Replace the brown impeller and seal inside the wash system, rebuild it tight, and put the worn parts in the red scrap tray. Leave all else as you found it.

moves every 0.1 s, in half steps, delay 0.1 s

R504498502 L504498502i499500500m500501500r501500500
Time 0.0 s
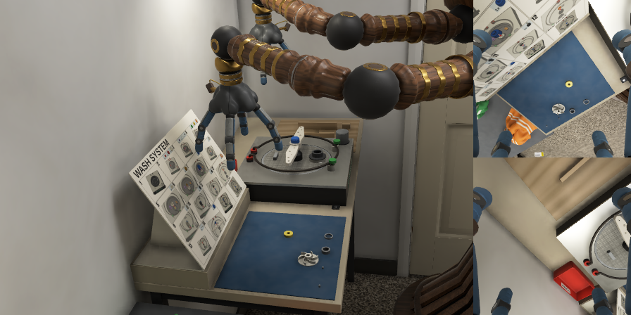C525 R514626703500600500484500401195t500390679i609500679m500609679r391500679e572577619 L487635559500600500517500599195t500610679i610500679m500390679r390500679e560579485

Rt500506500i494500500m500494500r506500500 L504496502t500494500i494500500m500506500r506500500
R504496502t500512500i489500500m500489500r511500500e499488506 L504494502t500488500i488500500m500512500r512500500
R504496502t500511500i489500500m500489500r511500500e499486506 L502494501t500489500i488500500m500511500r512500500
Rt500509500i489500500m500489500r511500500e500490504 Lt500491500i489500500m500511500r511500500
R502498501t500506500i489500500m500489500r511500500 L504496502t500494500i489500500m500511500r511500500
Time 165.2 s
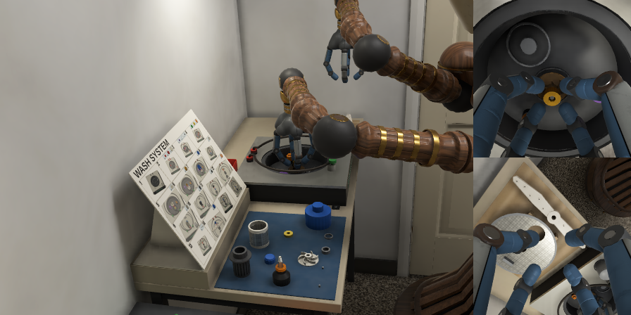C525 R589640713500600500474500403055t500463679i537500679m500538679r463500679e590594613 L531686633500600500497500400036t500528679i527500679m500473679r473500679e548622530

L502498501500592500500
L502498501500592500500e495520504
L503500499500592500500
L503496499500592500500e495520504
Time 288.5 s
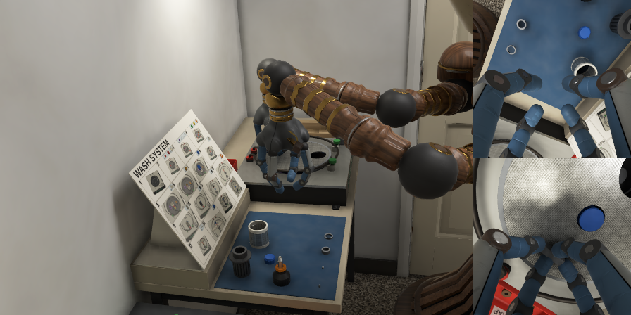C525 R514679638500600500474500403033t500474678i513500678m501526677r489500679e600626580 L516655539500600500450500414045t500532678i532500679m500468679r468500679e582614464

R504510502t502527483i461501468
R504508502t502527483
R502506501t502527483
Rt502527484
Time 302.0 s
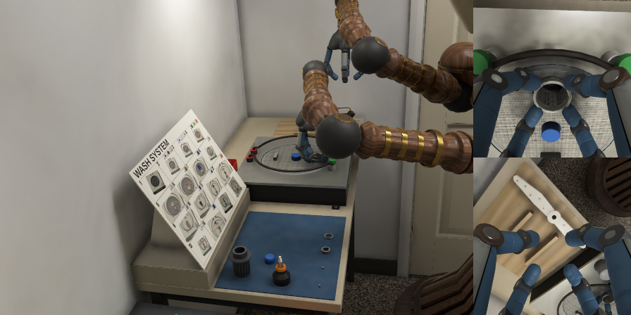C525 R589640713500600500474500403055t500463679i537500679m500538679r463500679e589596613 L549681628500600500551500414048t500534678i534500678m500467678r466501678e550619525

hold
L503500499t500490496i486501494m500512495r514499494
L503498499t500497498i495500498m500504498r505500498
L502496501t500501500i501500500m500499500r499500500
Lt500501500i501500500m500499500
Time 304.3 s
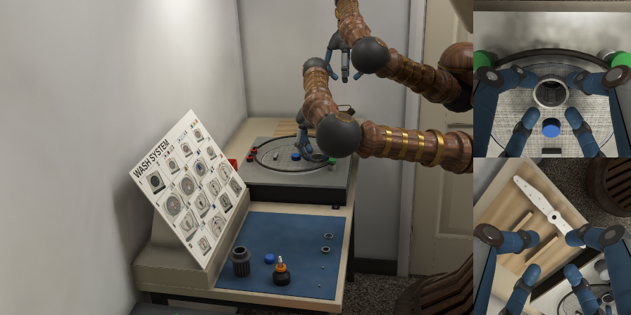C525 R589641714500600500474500403055t500463679i537500679m500538679r463500679e589596613 L549677628500600500550500414059t500539679i540500679m500461679r460500679e550618524

L475452416e519482426
L467468396500496500500e522498408
L466482386500496500500e526510401
L467490385498496499500e530510405
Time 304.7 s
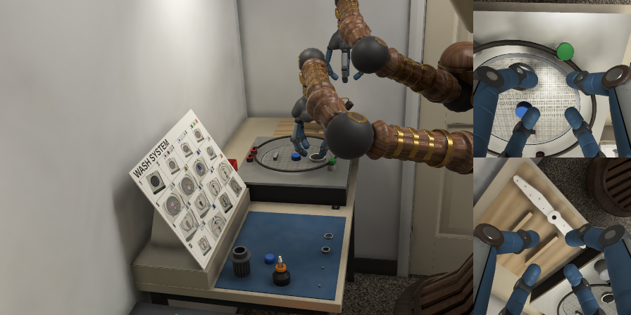C525 R589641714500600500474500403055t500463679i537500679m500538679r463500679e589595613 L545667614500600500551500414059t500539679i540500679m500461679r460500679e554614509

L466494386498496499500e534514407
L466496386498494499500e537518411
L466498386e540518417
L466500386497496501500e555488418
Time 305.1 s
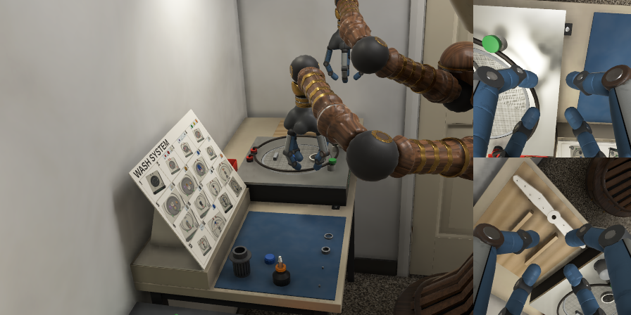C525 R589640713500600500474500403055t500463679i537500679m500538679r463500679e589595613 L537666589500600501554501416059t500539679i540500679m500461679r460500679e563617487

L466500386497496501500e561476424
L466496386497494501500e553498431
L465498388e547514437
L463498387500496500500e544520444
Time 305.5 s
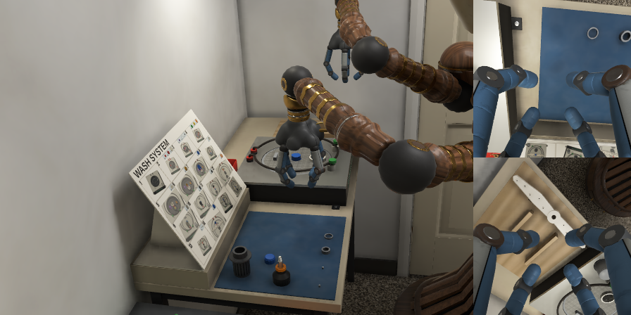C525 R589640713500600500474500403055t500463679i537500679m500538679r463500679e589595613 L529666563500600500557500418059t500539679i540500679m500461679r460500679e575616469

L466498386497494501500e543518450
L466498386497494501500e552486458
L465500388e551476464
L466500389499496502500e539496469
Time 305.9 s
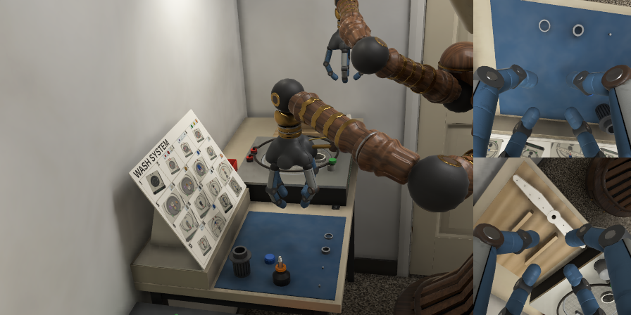C525 R589640713500600500474500403055t500463679i537500679m500538679r463500679e589596613 L520666534501600501560500420059t500539679i540500679m500461679r460500679e587617458

L466506389499496502500e531514471
L467512392497496501500e524518477
L471520405497496501500e518522480
L475528423497496501500e510524485
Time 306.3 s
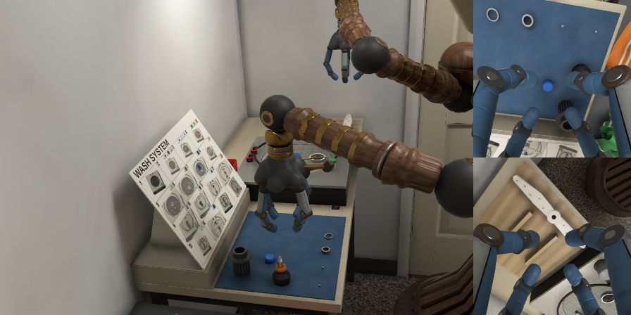C525 R589640713500600500474500403055t500463679i537500679m500538679r463500679e589596613 L512667509501600501562500422059t500539679i540500679m500461679r460500679e596618450

L483534448e506524489
L491536470499498502500
L497528489499498502500
L501512498
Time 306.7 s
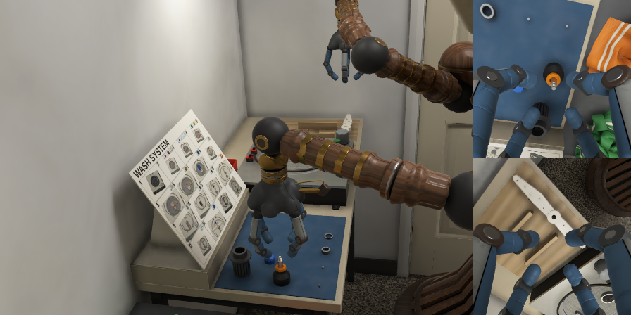C525 R589640713500600500474500403055t500463679i537500679m500538679r463500679e589595613 L508675496501600501564500423059t500539679i540500679m500461679r460500679e598624447

hold
hold
hold
hold
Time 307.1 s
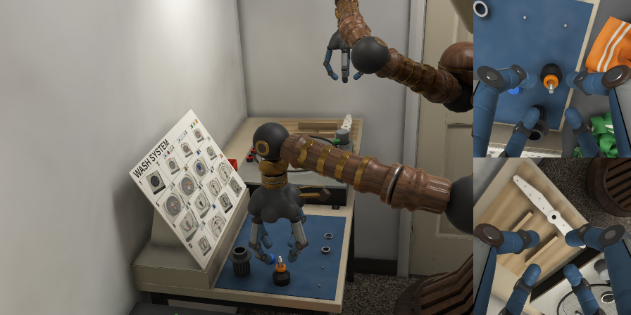C525 R589640713500600500474500403055t500463679i537500679m500538679r463500679e589595613 L508677495500600500564500423059t500539679i540500679m500461679r460500679e598625447

L503496504
hold
hold
L501498503
hold
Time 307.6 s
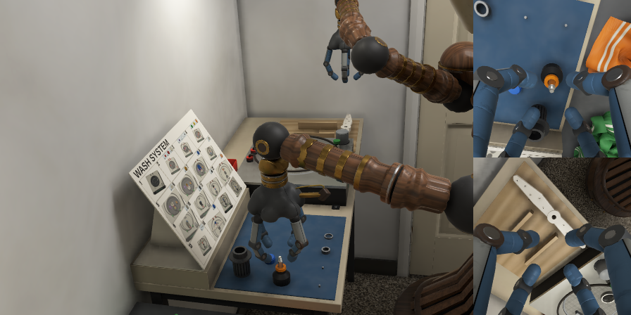C525 R589640713500600500474500403055t500463679i537500679m500538679r463500679e589595613 L508677496500600500564500423059t500539679i540500679m500461679r460500679e598625447

L504500502
L504518502
L502536501
L501550503e495526497
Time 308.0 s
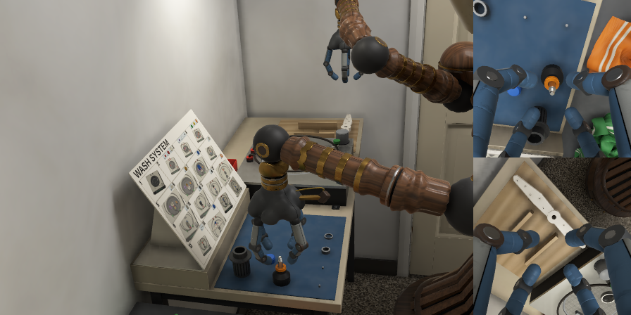C525 R589640713500600500474500403055t500463679i537500679m500538679r463500679e589595613 L508680496500600500564500423059t500539679i540500679m500461679r460500679e598626447

L503554504e497524496
L504548502
L504540502
L504532502
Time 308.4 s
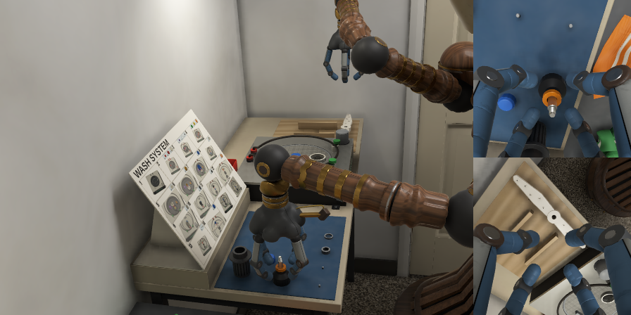C525 R589640713500600500474500403055t500463679i537500679m500538679r463500679e589595613 L507691496500600500564500423059t500539679i540500679m500461679r460500679e598631445

L504524502
L501510503
L501500503
hold
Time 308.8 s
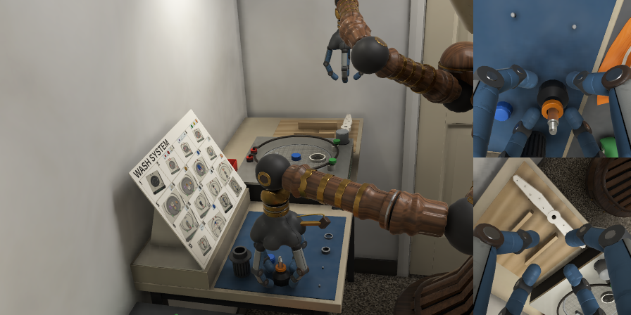C525 R589640713500600500474500403055t500463679i537500679m500538679r463500679e589595613 L507696496500600500564500423059t500539679i540500679m500461679r460500679e598635445

hold
Lt500494500i495500500m500505500r505500500
hold
Lt500494500m500505500r505500500
Lt500494500i495500500m500505500r505500500
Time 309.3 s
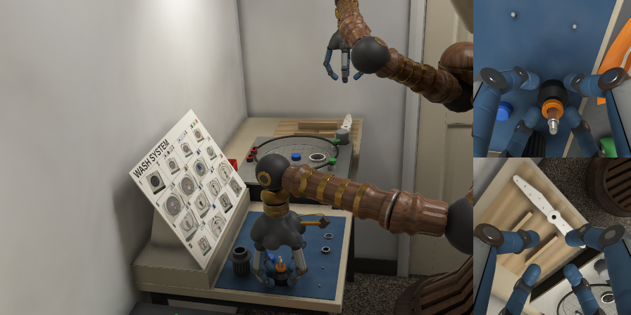C525 R589640713500600500474500403055t500463679i537500679m500538679r463500679e589595613 L507696496500600500564500423052t500535679i536500679m500464679r463500679e598635445

Lt500494500i495500500m500505500r505500500
Lt500497500i495500500m500505500r505500500
Lt500501500i495500500m500505500r506500500
Li495500500m500500499r501500499
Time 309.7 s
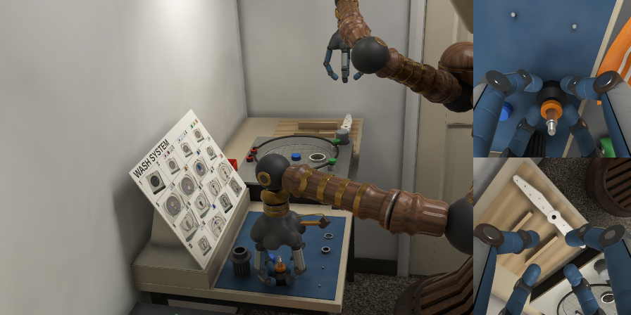C525 R589640713500600500474500403055t500463679i537500679m500538679r463500679e589595613 L507696496500600500564500423041t500530680i531500679m500469679r469500679e598635445

Li498500500m500500499
Lt500490496i489500494m500513494r513499494
Lt500483492i480500489m500523489r523499489
Lt500481491i475500486m500527487r528499486
Lt500484492i478500488m500523488r524500488
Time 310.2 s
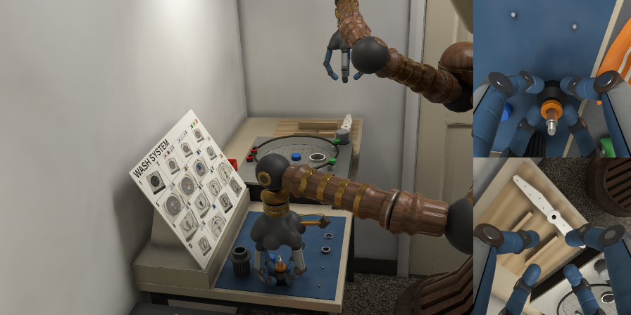C525 R589640713500600500474500403055t500463679i537500679m500538679r463500679e589595613 L507696496500600500564500423038t500528679i528500678m500470678r470500678e598635445

hold
hold
L504476502
L503454504500496500500
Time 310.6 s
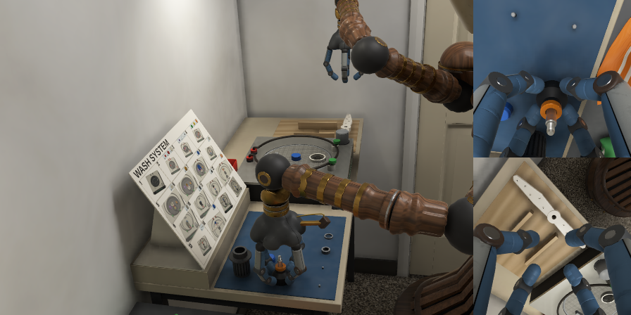C525 R589640713500600500474500403055t500463679i537500679m500538679r463500679e589595613 L508695496500600500564500423037t500528678i528500678m500471678r471500678e598635445

L505430512499482502500e493456512
L507416524500470500500e491446518
L510408549500462500500t500484492i477499488m499525488r525500488e481444526
L513414573500458500500t500482490i474499485m499528485r527500485e472444535
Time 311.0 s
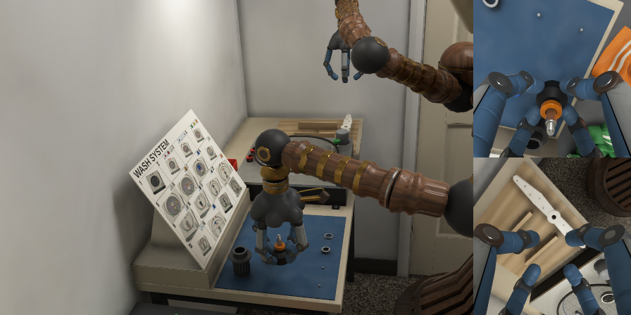C525 R589640713500600500474500403055t500463679i537500679m500538679r463500679e589595613 L508680500500600500576500435037t500528678i528500678m500471678r471500678e598626447

L518430594500456500500t500480489i471499483m499531483r530500483e470446539
L522450607500456500500t500479489i470500483m499532482r532500482e466454543
L523470614501456498500e462462545
L523484617501456498500e457468550
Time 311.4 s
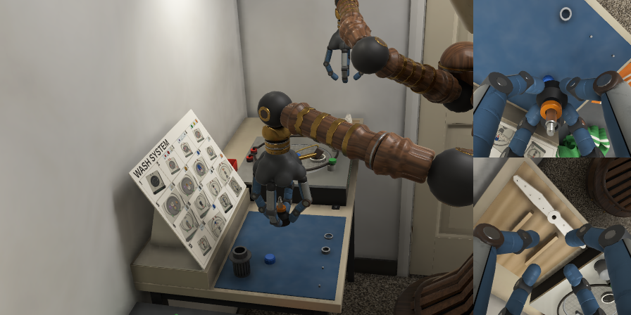C525 R589640713500600500474500403055t500463679i537500679m500538679r463500679e589596613 L512666521499600499593500464037t500527678i528500678m500471678r471501678e592614454

L523492619500456500500e458468552
L524496620502456501500e456472556
L524498620503456499500e446502555
L523500619503456499500e441512559
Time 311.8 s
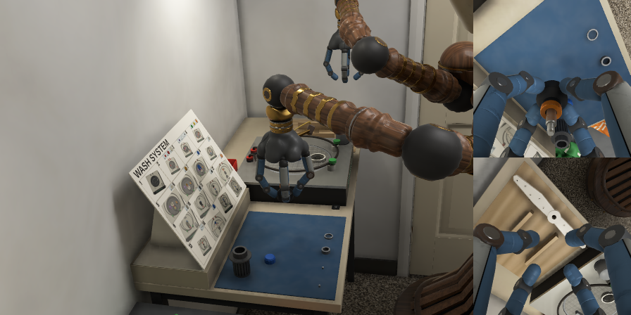C525 R589640713500600500474500403055t500463679i537500679m500538679r463500679e589595613 L516665544500600499600500493037t500527678i527500678m500471678r471501678e584606466

L523500619502456501500e445500568
L524498620502456501500e441512573
L524498620502456501500e442512578
L523500619502456501500e453494584
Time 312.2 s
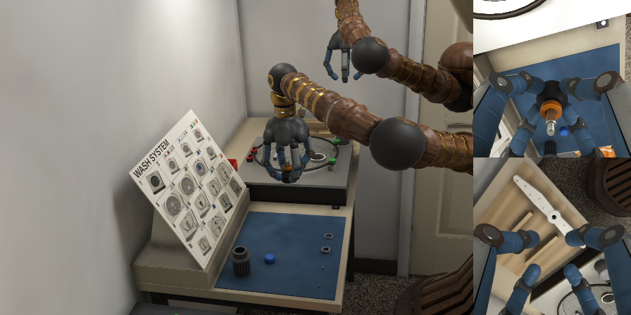C525 R589640713500600500474500403055t500463679i537500679m500538679r463500679e589596613 L521665573500600499595500531037t500527678i527500678m500471678r471501678e571606480

L524498620502456501500e450506589
L525498618502456501500e449516591
L523500619502456501500e460502596
L523502619502456501500e469494599
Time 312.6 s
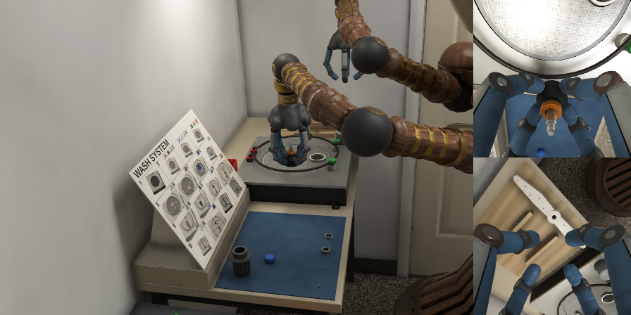C525 R589640713500600500474500403055t500463679i537500679m500538679r463500679e589595613 L525665599500600499579500561037t500527678i527500678m500471678r471501678e561607499

L524506615502456501500e465520599
L524510608502458501500i471499483m500532481r532499481e470524595
L519516592502464501500
L515520574502472501500
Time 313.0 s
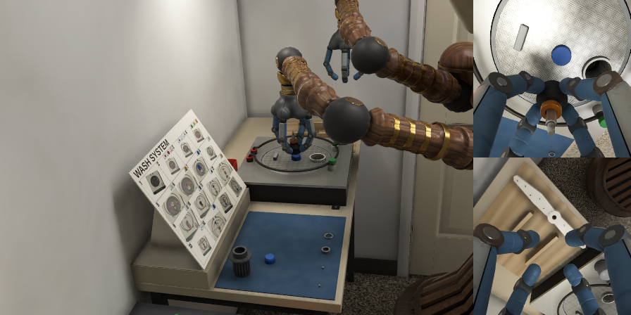C525 R589641714500600500474500403055t500463679i537500679m500538679r463500679e589596613 L530667624501600499555500583037t500527678i528500678m500471678r471500678e554608521

L511528547502482501500
L506530526501490503500
L503518511
hold
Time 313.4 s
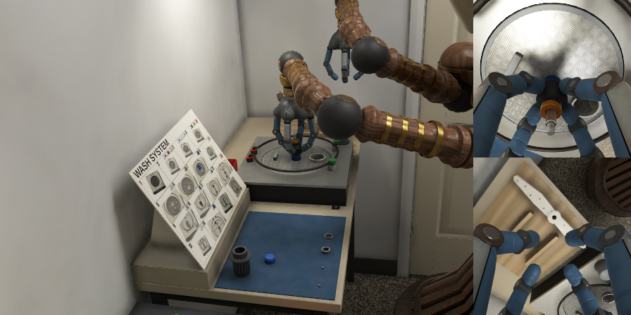C525 R589641714500600500474500403055t500463679i537500679m500538679r463500679e589596613 L531674634500600499544501590037t500527678i528500678m500471678r471500678e552610532

Lt500482490i475499486m500529483r529499483
Lt500486493i480499490m500524487r524499487
hold
hold
L502500496r524499488
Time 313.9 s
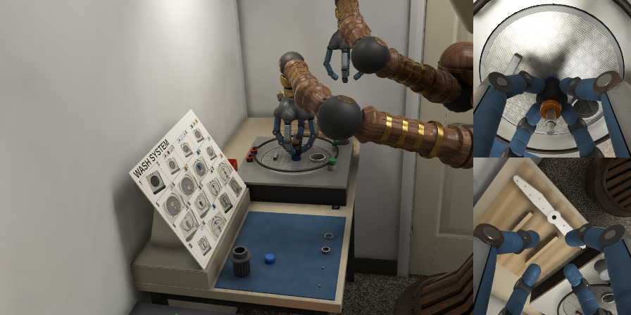C525 R589641714500600500474500403055t500463679i537500679m500538679r463500679e589596613 L531674634500600500544500590037t500528678i528500678m501471678r471500678e552610532

hold
hold
hold
hold
L502502501
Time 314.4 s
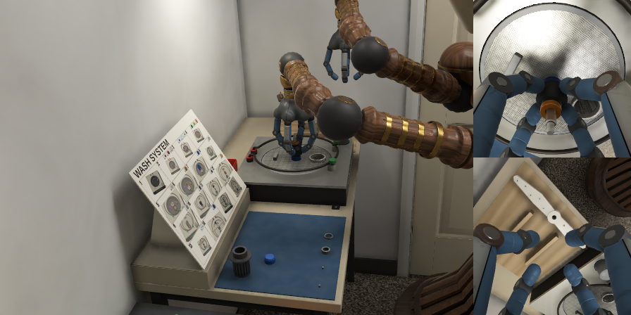C525 R589641714500600500474500403055t500463679i537500679m500538679r463500679e589596613 L531674633500600500544500590037t500528678i528500678m501471678r471500678e552611531

L500506500
L500508500
L503510499
L503510499
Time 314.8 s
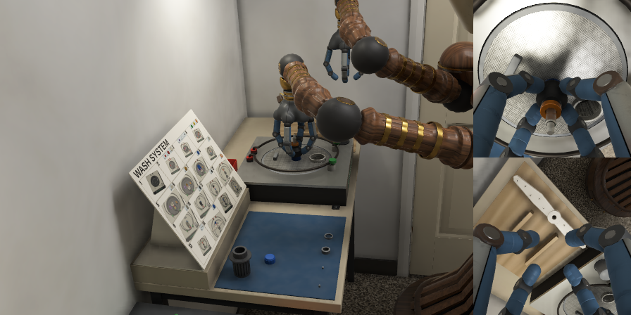C525 R589641714500600500474500403055t500463679i537500679m500538679r463500679e589596613 L531676633500600500544500590037t500528678i528500678m501471678r471500678e551611532

L503508499
L503508499
L502506501e499502502
Lt501485492i479498489m499526486r526500486
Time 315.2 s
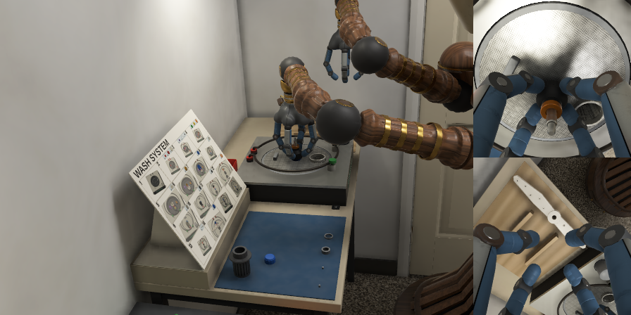C525 R589640714500600500474500403055t500463679i537500679m500538679r463500679e589596613 L531678633499600500544500590037t500528678i528500678m501471678r471500679e551613531

Lt501482491i476498487m499529484r529500484
Lt501480490i473498485m499531482r531500482
Lt501479489i472498484m499533480r533499480
L501502498501508498500t501480489
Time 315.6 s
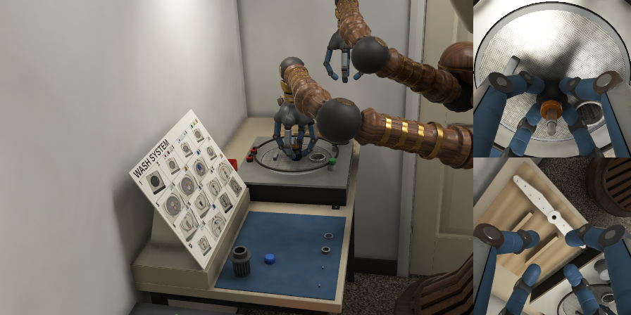C525 R589641714500600500474500403055t500463679i537500679m500538679r463500679e589595613 L531678633499600500544500590037t500527678i528500678m500471678r471501678e551612531

L501502498501520498500t501480489
L501502498500542500500
L503502499500572500500e493522505
L503502499498592499500
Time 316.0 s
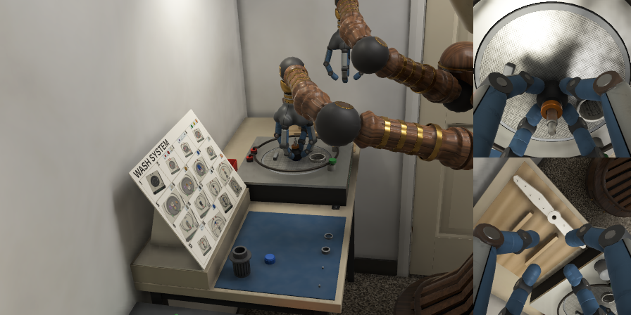C525 R589641714500600500474500403055t500463679i537500679m500538679r463500679e589596613 L531678633500600500565500576037t500527678i527500678m500471678r471501678e551614531

L501502498498598499500e491530504
L501502498500598500500
L502502496500598500500e492528502
L501502498498598499500
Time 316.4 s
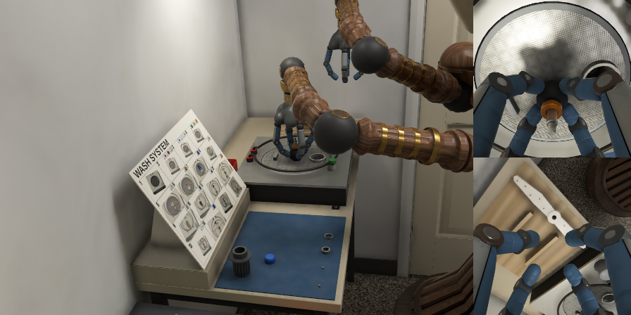C525 R589640714500600500474500403055t500463679i537500679m500538679r463500679e589596613 L532678633500600501599500513037t500527678i527500678m500471678r471501678e549619531

L501502498498598499500e493526510
L501502498500598500500t501480489i473499485m500532481
L501502498499598502500e494522506
L501502498499598502500
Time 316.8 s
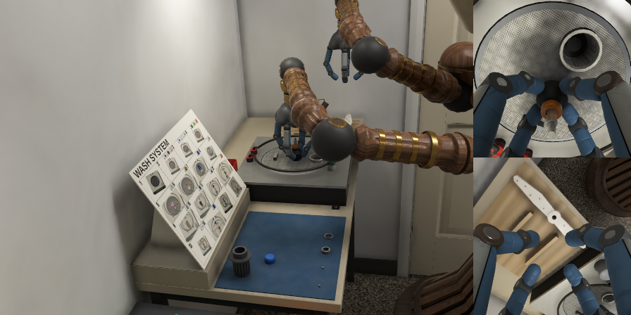C525 R589640714500600500474500403055t500463679i537500679m500538679r463500679e589595613 L532678633500600501587500450037t500527678i528500678m500471678r471501678e548624531

L500502500497596501500e496518507
L500502500498594499500
L500502500500594500500e495520509
L500502500499594502500
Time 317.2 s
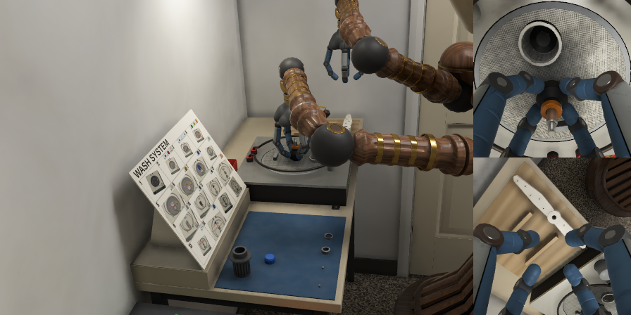C525 R589640714500600500474500403055t500463679i537500679m500538679r463500679e589596613 L532678633501600500523500403037t500527678i528500678m500471678r471501678e547628532

L502502501499592502500e497516505
L502502501499592502500
L502502501499594502500e497518505
L502502501500594500500
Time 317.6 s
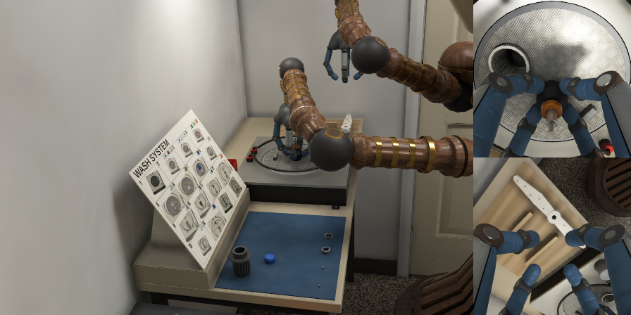C525 R589641714500600500474500403055t500463679i537500679m500538679r463500679e589595613 L531678633500600500462500407037t500527678i528500678m500471678r471501678e546632533

L502502501500594500500e498514504
L502502501499594502500
L502502501501592503500e498512504
L502502501502592501500
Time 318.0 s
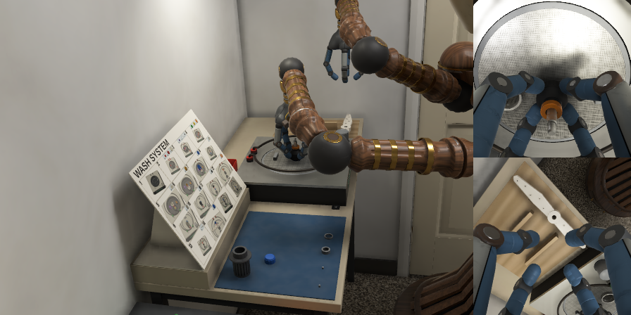C525 R589640714500600500474500403055t500463679i537500679m500538679r463500679e589596613 L531678633500600499407500463037t500527678i528500678m500471678r471501678e546634534

L503502499500594500500t501480490m500533481r533498480e498514504
L504502500500594500500
L504500500500594500500e499510502
L504500500500594500500t501480489i473499486
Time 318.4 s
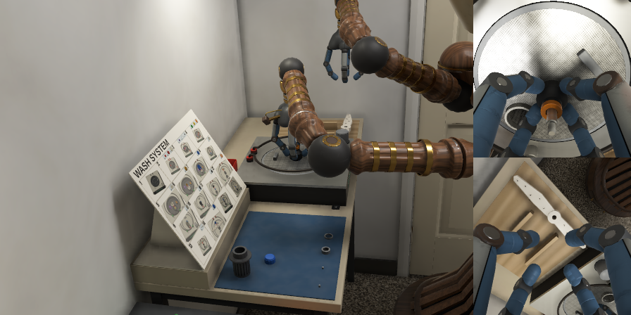C525 R589641714500600500474500403055t500463679i537500679m500538679r463500679e589595613 L531678633500600500405500532037t500528678i528500678m500471678r471501678e545637534

L504502500500594500500
L503500499500594500500e499512502
L503500499500584500500
L503500499501550498500
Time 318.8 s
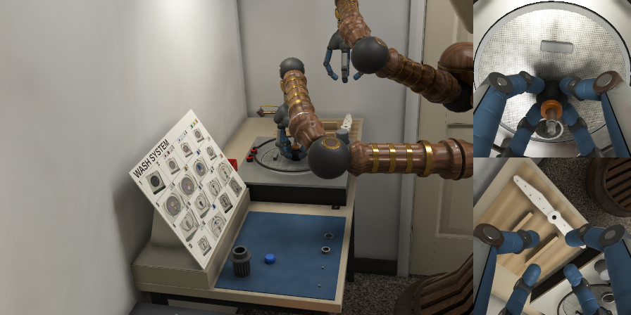C525 R589641714500600500474500403055t500463679i537500679m500538679r463500679e589596613 L531678633499600499448500586037t500528678i528500678m500471678r471501678e545638535

hold
hold
Lt501480490i474499487m500531482r532498481
L503500499500498500500t501490495i487500494m500516492r516499492e501492494
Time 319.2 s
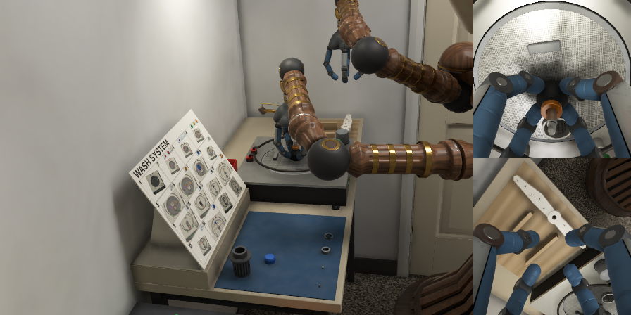C525 R589640714500600500474500403055t500463679i537500679m500538679r463500679e589596613 L531678633500600500461500592037t500528678i528500678m500471678r471501678e545639535

L503500499500496500500t500501500i499500500m500501500r500500501e502484492
L504502497500494500500i501500500m500499500r499500500e501488498
L503502499501490498500t500501500i501499500m500498500r499500500
L503502499501484498500t500501499i501499499r498500499
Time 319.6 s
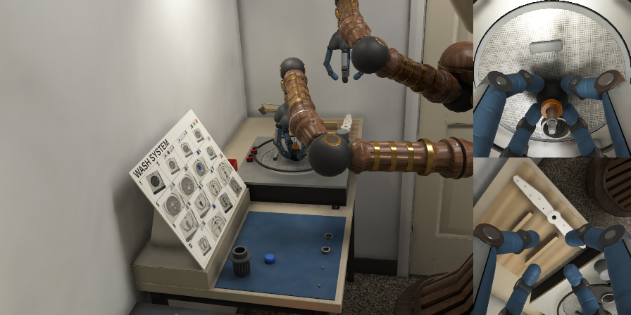C525 R589640714500600500474500403055t500463679i537500679m500538679r463500679e589595613 L531678633499600500458500591041t500530679i530501679m501470679r469501679e546636534

L501502498500472500500t500503500i503499500m499497500r497500500
L503500499500444500500t500507500i507499500m499493500r493500500
L503498499500418500500m499494500r495500500e501492498
L503496499500408500500t500503500i504500500m500497500
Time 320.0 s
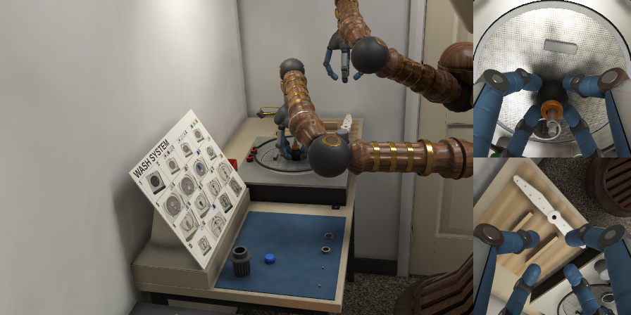C525 R589641714500600500474500403055t500463679i537500679m500538679r463500679e589595613 L532679633500600500431500572050t500535679i534500679m500465678r465501679e545636534

L501496498500406500500r499499500e502488496
L502498501500406500500
L502498501500406500500e502488501
L502498501500406500500
